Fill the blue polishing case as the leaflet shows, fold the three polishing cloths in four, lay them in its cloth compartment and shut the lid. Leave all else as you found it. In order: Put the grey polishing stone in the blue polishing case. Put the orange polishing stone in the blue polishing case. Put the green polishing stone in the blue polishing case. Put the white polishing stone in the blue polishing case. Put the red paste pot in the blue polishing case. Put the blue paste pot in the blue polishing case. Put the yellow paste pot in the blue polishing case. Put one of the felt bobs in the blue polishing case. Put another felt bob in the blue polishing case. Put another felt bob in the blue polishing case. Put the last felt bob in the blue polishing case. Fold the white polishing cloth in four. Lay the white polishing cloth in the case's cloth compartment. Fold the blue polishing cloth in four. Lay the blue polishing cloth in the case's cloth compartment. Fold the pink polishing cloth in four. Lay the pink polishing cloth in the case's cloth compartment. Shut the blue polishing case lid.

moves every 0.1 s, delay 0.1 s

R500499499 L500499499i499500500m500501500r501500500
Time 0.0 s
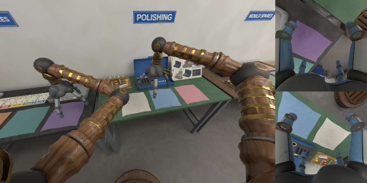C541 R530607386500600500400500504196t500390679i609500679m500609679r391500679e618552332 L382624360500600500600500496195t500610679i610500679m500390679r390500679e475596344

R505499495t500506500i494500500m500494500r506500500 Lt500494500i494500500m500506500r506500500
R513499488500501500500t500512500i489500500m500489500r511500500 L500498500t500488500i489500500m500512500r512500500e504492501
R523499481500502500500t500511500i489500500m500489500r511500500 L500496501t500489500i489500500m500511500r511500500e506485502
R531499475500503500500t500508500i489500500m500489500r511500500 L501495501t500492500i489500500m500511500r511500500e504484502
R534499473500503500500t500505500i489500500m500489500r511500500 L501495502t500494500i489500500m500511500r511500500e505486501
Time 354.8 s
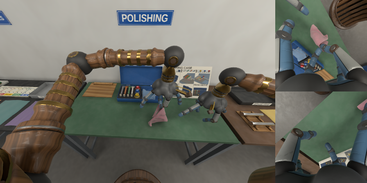C541 R603625334500600500490500599049t500466679i646500657m500534679r354500658e670553255 L536599339500600500510500400000t500509680i616500677m500491678r384500677e433544351

L501472501
L501477500
L501483499
L500488500
hold
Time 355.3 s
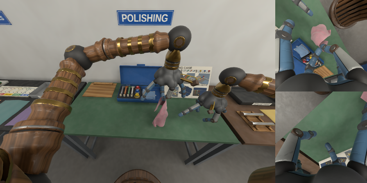C541 R603625334500600500490500599049t500466679i646500657m500534679r354500658e670553255 L537588340500600500510500400000t500509680i616500677m500491678r384500677e435539350

hold
hold
hold
hold
hold
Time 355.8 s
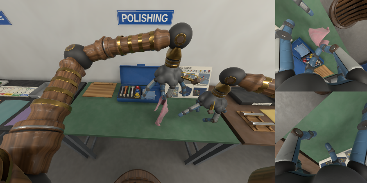C541 R603625334500600500490500599049t500466679i646500657m500534679r354500658e670553255 L537588340500600500510500400000t500509680i616500677m500491678r384500677e435539350

hold
hold
hold
hold
hold
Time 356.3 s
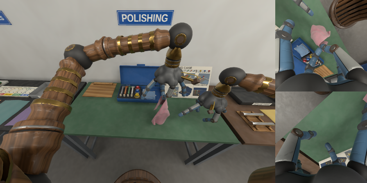C541 R603625334500600500490500599049t500466679i646500657m500534679r354500658e671553255 L537588340500600500510500400000t500509680i616500677m500491678r384500677e435539350

hold
hold
hold
hold
hold
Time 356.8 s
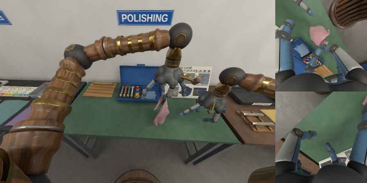C541 R603625334500600500490500599049t500466679i646500657m500534679r354500658e671553255 L537588340500600500510500400000t500509680i616500677m500491678r384500677e435539350

hold
hold
hold
hold
hold
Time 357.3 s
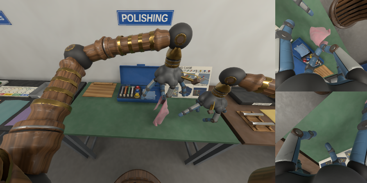C541 R603625334500600500490500599049t500466679i646500657m500534679r354500658e671553255 L537588340500600500510500400000t500509680i616500677m500491678r384500677e435539350

hold
hold
hold
hold
hold
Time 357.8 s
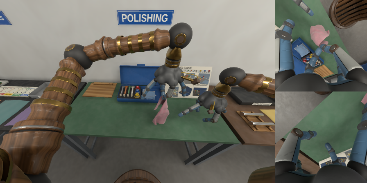C541 R603625334500600500490500599049t500466679i646500657m500534679r354500658e671553255 L537588340500600500510500400000t500509680i616500677m500491678r384500677e435539350

hold
hold
hold
hold
hold
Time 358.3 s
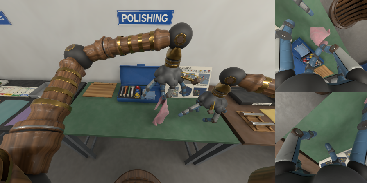C541 R603625334500600500490500599049t500466679i646500657m500534679r354500658e671553255 L537588340500600500510500400000t500509680i616500677m500491678r384500677e435539350

hold
hold
hold
hold
hold
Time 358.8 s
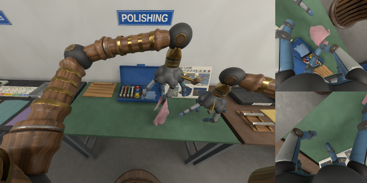C541 R603625334500600500490500599049t500466679i646500657m500534679r354500658e671553255 L537588340500600500510500400000t500509680i616500677m500491678r384500677e435539350

hold
hold
hold
hold
hold
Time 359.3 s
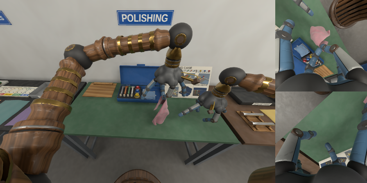C541 R603625334500600500490500599049t500466679i646500657m500534679r354500658e671553255 L537588340500600500510500400000t500509680i616500677m500491678r384500677e435539350

hold
hold
L502502505
L506506511e507502501
L510509517
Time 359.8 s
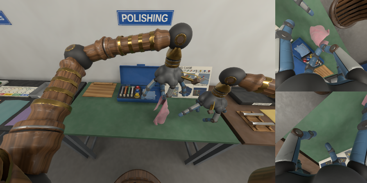C541 R603625334500600500490500599049t500466679i646500657m500534679r354500658e671553255 L538589342500600500510500400000t500509680i616500677m500491678r384500677e436540350

L511512519500500500500
L507518517
L502523513
L494525506
L487524500e487511502
